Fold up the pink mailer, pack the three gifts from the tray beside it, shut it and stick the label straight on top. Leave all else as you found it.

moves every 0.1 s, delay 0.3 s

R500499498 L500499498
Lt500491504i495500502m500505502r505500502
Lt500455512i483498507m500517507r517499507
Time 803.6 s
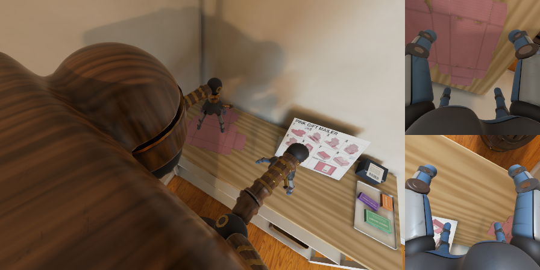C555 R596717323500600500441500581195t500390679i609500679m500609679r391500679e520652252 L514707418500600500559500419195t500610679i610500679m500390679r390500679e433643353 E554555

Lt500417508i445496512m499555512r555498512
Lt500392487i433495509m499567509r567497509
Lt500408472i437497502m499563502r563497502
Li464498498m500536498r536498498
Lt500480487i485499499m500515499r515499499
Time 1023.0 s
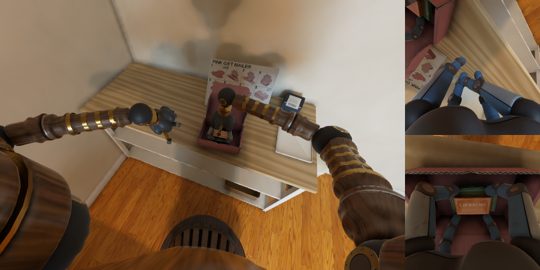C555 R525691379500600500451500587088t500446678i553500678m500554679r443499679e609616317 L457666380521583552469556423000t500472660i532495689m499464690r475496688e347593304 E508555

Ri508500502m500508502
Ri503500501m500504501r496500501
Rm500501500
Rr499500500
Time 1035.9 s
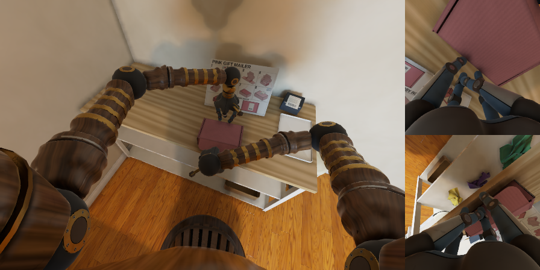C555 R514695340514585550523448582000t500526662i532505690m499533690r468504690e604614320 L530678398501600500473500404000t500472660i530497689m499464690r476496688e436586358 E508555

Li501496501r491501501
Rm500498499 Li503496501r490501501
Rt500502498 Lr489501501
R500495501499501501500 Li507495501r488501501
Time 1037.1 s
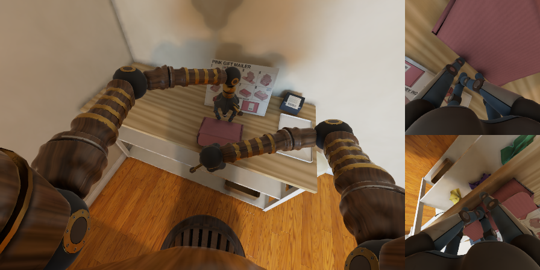C555 R514688341512590542524456587000t500524662i532505690m499528688r468504690e609609320 L530678399500600501473501404000t500472660i532492690m499464690r469493687e437586357 E508555

R504490518m500506502e506488502 Lr486508504
R504495517501500500500 L497502496i500504500
R503498514503500499500 L497500494i500504500r489508503
R502500509504500499500m501504501 L496497492
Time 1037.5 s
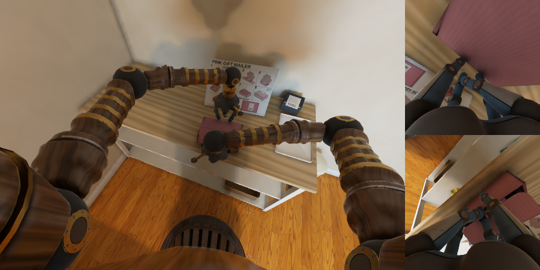C555 R516681348511592538525461589000t500524661i532505690m499529687r468504690e612604320 L530678399500600501473501404000t500472660i532493689m499464690r469494688e437586357 E508555

R501501504504500499500 L496493488r492506502
R500501500504500499500t500502498m501502501 L495489483r496505501
R499501498504500499500t500502499m501501501 L494487479r498504501e491492501
R499502497504500499500m501500501 L494489477r501504500
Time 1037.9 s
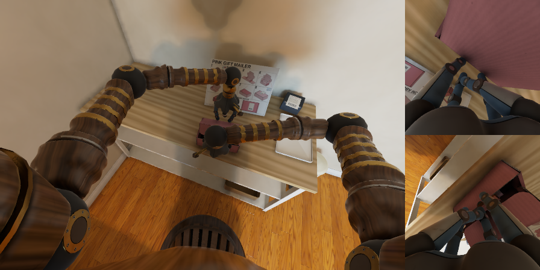C555 R517680352511590541524457587000t500524661i532505690m499531688r468504690e612603320 L530677397500600501473501404000t500472660i531494689m499464690r462498690e435585357 E508555

R499502498504500499500m501497500 L494492478i501502501r505503499
R499502497504500498500i501501500m500496498 L494495479r506503499
R499501497505500498500t500501498i502502500m501497498 L495498480i501504501r508504499
R499501497505500499500i502503500 L495501482i501505500r508506499
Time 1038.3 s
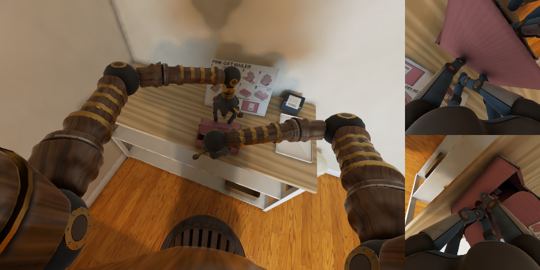C555 R517681352513587547524451584000t500524662i532504690m499531689r468504690e611605321 L528672389500600501473502404000t500472660i531494689m499464690r458497692e429582357 E508555

R499500496504500499500i500504500m500495498 L496503483i503506501r509508498
R499500494504501499500i500504500e493499504 L497504484r505508499
R498498494505501498500e491500505 L496506484i501506500r504509499
R498498494i500504499m500495499 L496506488i497504499r503506499
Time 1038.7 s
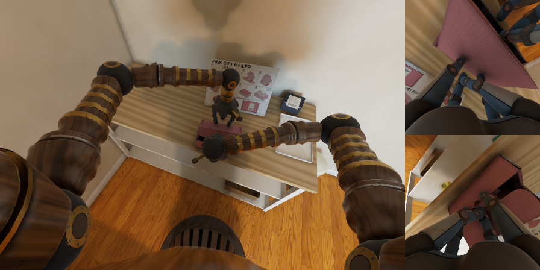C555 R517682351514584552522446581000t500524661i533503690m499528687r468504690e609606321 L526671383501600502473502404000t500472660i532493690m499464690r465494690e425582357 E508555

Ri499501499m500499500
R501499499501500500500t500501498i500499500m500500501 Li499503500
Lr500504500
Lr499503500
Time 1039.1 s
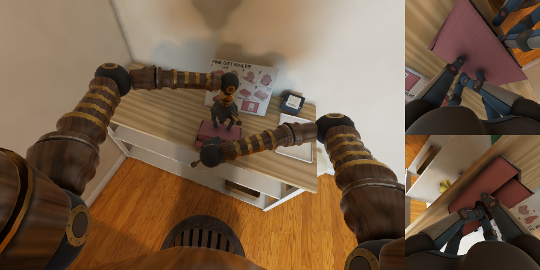C555 R516682348516581556522442578000t500523662i532507689m499527687r468503690e606606322 L525672378501600501473501404000t500472660i533496690m499464690r471498689e424583357 E508555

R500499501t500502497i499499500m500501500 Li500502500r498502501
R498497496t500502498m500503500 L499502496i501502500
R495494484t500502497 L497504492r497501501
R494491476500499500500t500502498m500502501e493503502 L495505489i501501500e498501499
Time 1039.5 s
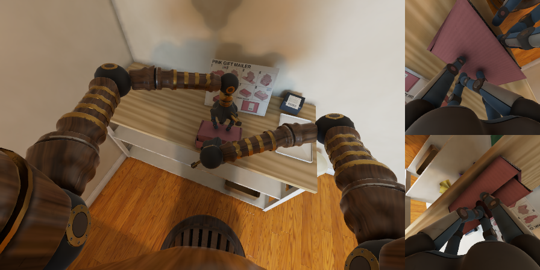C555 R516682348516581556522441578000t500522662i533506690m499527688r468503690e606606322 L524672378501600501473501404000t500472660i533496690m499464690r471499689e424583357 E508555

R498490475m500504501e497500501 L494505489500499500500i500500499r497500500
R508490481499500500500m500505501e508497497 L495504490r497500500
R520491488498500500500t500502499m500504500e523492492 L496505492
R533491495497500500500t500502499m500502500e539485486 L498505494i500499500r496500501
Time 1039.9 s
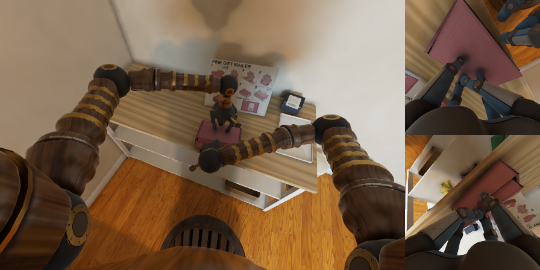C555 R515680342515581557521441578000t500523660i532505690m499530688r468504690e604608323 L523673376500600500473500404000t500472660i533497690m499464690r470499689e422583356 E508555

R542491501496500501500t500503499m500499500e550477479 L499506495i500498501r498500501
R547491504496500501500m500497500e555473473 L499507496
R549490505496500501500t500502500m500496500e555470468 L499507498i498499500r498500501
R549490505495500501500t500502499m500497500e551469464 L499505498i499500500
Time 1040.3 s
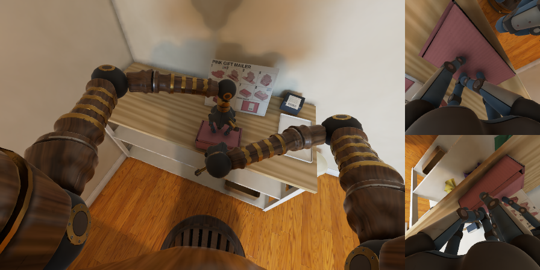C555 R525675337514583554521444580000t500525659i532505690m499534688r468504690e619602317 L522676373500600501474501404000t500472660i533496689m499464690r469497689e421584356 E508555

R548490505495500501500t500502499m500499500e548468461 Lm501503500r500499500
R548491505496500501500m500499500e544467459 Lr502499499
R548490506496500501500m500499500e539467457 Lm501504500
R548490506496500501500m500499500e535466456 Lt500499499m501506499
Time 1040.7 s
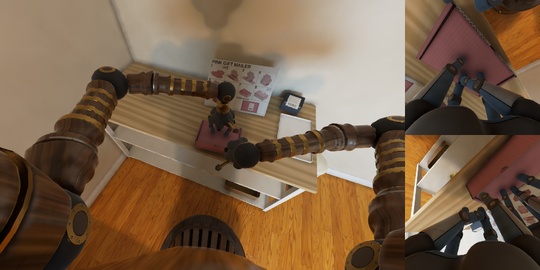C555 R546671339513587548522450584000t500527659i532505690m499534689r468504690e641588301 L521678373501600501474501403000t500472660i532495690m499464690r466497690e420585356 E508555

R548490505496500501500m500499500e530466456
R539492503497500500500m500499500e521475465 Lt500499499m501503499
R519496502498501500500m500499500e510487484 L499504499498500501500t500500499m501504499
R503499501m500499500 Lm501505498
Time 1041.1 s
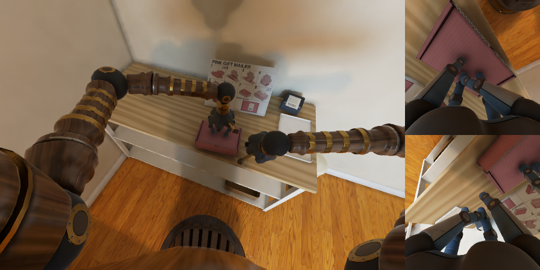C555 R568668342511590543523456587000t500527659i532505690m499535690r468504690e657573282 L521678373501600502474502403000t500474661i532495690m499465691r468496689e420585356 E508555

Lt500496496m502507498
Rt500502499 Lt500497497m502507498
hold
Rm500497500 Lm501507498
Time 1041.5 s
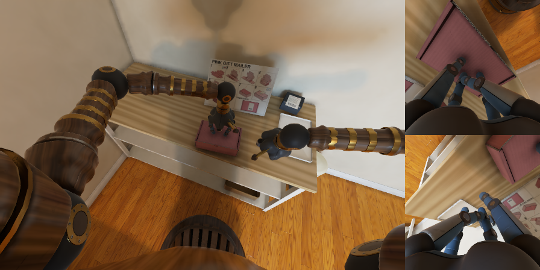C555 R575666343511591541523458588000t500527659i532505690m499536690r468504690e659570278 L521677373500600502474502403000t500474661i532495690m499465690r468496689e420585356 E508555

R498498498
Rm500496499 Lm501508498
Rm500497499
Lm502509498
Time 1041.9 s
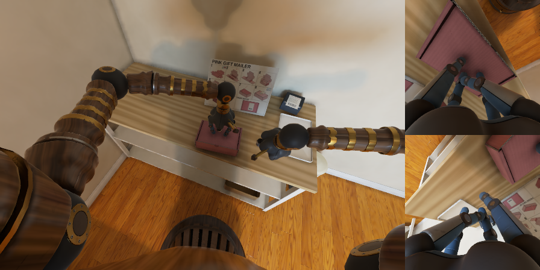C555 R576666343511591541523458588000t500528660i532505690m499537691r468504690e660570278 L521677373500600502474502403000t500473660i532495690m499465690r468496689e420585356 E508555

Rm500496499
Rt500500499i501500500m500497499r499500500
Rt500486511i513499502m500507501r487500502 Lm502510497
Rt500449527i554498500m500532501r446498500
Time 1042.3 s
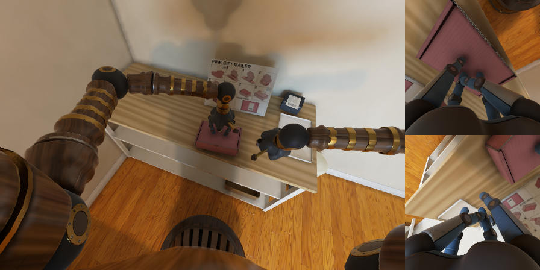C555 R575666342511591541523458588000t500528660i532505690m499536690r468504690e659570278 L521677373500600502474502403000t500473660i532495690m499466690r468496689e420585356 E508555

Rt500412530i585496487m501551497r414497486 Lm502511497
Rt500388511i590496473m501558491r410497473 Li501500500m501511497
Rt500412494i567497467r432498467 Li502500500
Rm500529490
Rt500481492 Lt500499498i501500500
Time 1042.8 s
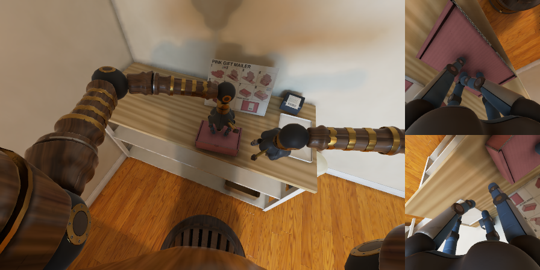C555 R575666342511591541523458588090t500461690i594502688m500571691r407501687e659570278 L521678373500600501474502403000t500473660i531495690m499467689r468496689e420585356 E508555

Ri507500494
R500499500t500503498m500501498r498500498 L498501497
R508499509501501500500t500510499m500494499r499500499 L498491498i499500500m501511497
R518499519502502499500t500515500m500489500 L497479500499502500500t500499499m501510497
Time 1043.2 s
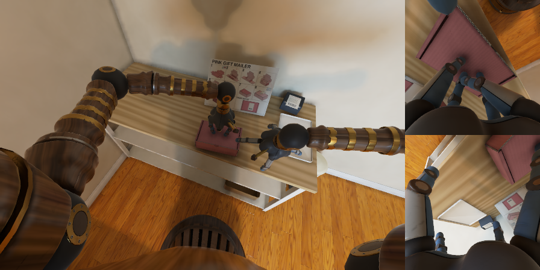C555 R575666342511591541524458588195t500392680i644500659m500607680r356500659e659570278 L521678373500600501474501403000t500473660i532495689m499468689r468496689e420585356 E508555

R523499523502503499500m500489500e502495495 L495476503500506500500t500498498m500502499
R523499524502503499500t500507500m500489500e502492497 L492480505500509501500t500499499m500498499
R523499524502503499500t500504500m500489500 L490487508500513501500t500499498e497487501
R522499525502503499500t500503500m500489500 L487492510500516501500t500500499m500496500
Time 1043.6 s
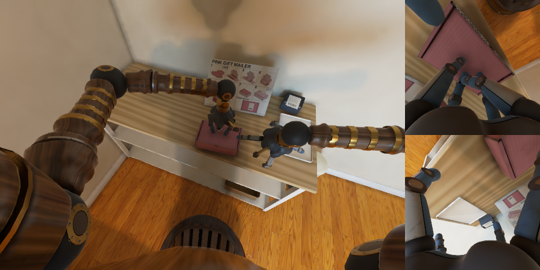C555 R581666348513590542525456586176t500404679i646500657m500600679r355500658e661568275 L520672373500600501472501404000t500474661i532495690m499470688r468496689e418582356 E508555

R522499524502503499500t500505500m500489500 L485495511500517501500t500505504i501500500
R522499524502503499500t500507500m500489500 L485496511501518501500t500499500m500501500
R523498524502503499500t500508500m500489500 L486496511501518501500m500502500
R523499524502503499500t500508500m500489500e499497503 L485496511501518501500
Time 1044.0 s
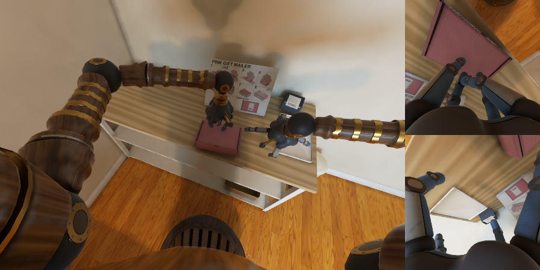C555 R591666359515589543529454584157t500410679i646500657m500587679r355500658e661567274 L516667377499600501452500412000t500474659i531495689m499466688r468496689e415578356 E508555

R523499524502503499500t500508500m500488500 L485496511501518500500t500498499m500503500
R522499524502503499500t500507500m500488500 L485496511501519500500t500498499m500500501e493492499
R522499523502503499500t500508500m500488500 L485496511501519501500m500501500
R523498524502503499500t500508500m500488500 L485496512501518501500m500503500
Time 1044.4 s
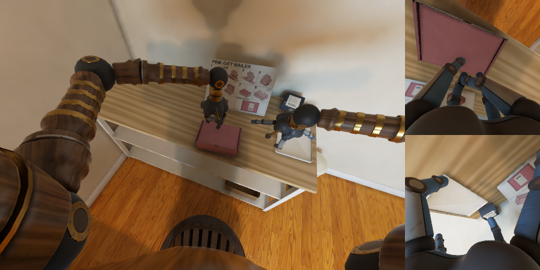C555 R601666369518588544532452582137t500418679i646500657m500575679r355500658e661566274 L511666381498600502432500426000t500473660i532495689m499467688r468496689e412576355 E508555

R523498524503503499500t500509500m500488500e498501505 L486496511500518501500t500498499m500505499
R523499524503503499500t500512500m500488500e497501507 L485496511501518501500
R523499524502503499500t500512500m500487500e495503510 L485496511501518501500m500501500
R522498524502503499500t500512500m500487500e495505510 L485496511501518501500t500500499
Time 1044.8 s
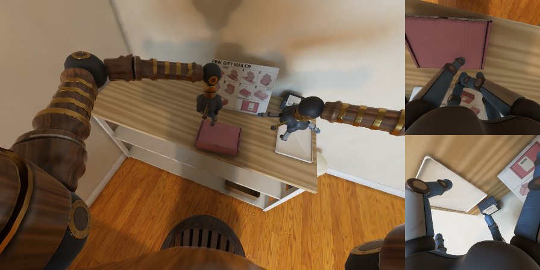C555 R613666381521587545535450579110t500429679i646500657m500559679r355500658e660566275 L504664388498600504412500452000t500473660i532494689m499466689r468496689e407572354 E508555

R522498524502503499500t500512500m500487500e495505510 L485496511501518501500
R523500523502503499500t500512500m500487500e495506510 L485497510501518501500m500501500
R523498524502503499500t500512500m500487500e495504510 L485496511501518501500t500498499
R523498524502503499500t500512500m500487500e493504513 L485496511500519501500t500497498
